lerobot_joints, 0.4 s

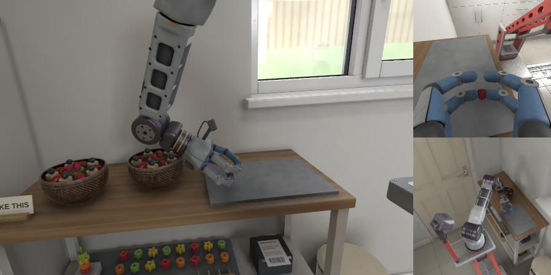R joints 47 68 82 -32 81 -108, 439 -431 59, -83 12 -55, 14 99 0, 10, tips 18 -15 130, 18 11 129, -18 14 130, -18 -15 130. Torso joints 523. Camera 559 118 329, -8 -95 -29, -99 10 -5
{"j1.pos": 46.8, "j2.pos": 68.3, "j3.pos": 81.9, "j4.pos": -32.0, "j5.pos": 81.2, "j6.pos": -108.1, "grip.pos": 8, "thumb_x.pos": 18.4, "thumb_y.pos": -15.0, "thumb_z.pos": 129.8, "index_x.pos": 18.4, "index_y.pos": 10.7, "index_z.pos": 128.8, "middle_x.pos": -18.4, "middle_y.pos": 13.6, "middle_z.pos": 129.8, "ring_x.pos": -18.4, "ring_y.pos": -15.0, "ring_z.pos": 130.0, "t1.pos": 523.4}

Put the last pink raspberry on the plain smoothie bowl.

{"j1.pos": 54.4, "j2.pos": 64.5, "j3.pos": 81.4, "j4.pos": -13.6, "j5.pos": 76.8, "j6.pos": -100.5, "grip.pos": 8, "thumb_x.pos": 18.4, "thumb_y.pos": -15.1, "thumb_z.pos": 129.3, "index_x.pos": 18.4, "index_y.pos": 10.5, "index_z.pos": 128.7, "middle_x.pos": -18.4, "middle_y.pos": 11.1, "middle_z.pos": 128.8, "ring_x.pos": -18.4, "ring_y.pos": -12.5, "ring_z.pos": 128.5, "t1.pos": 523.5}
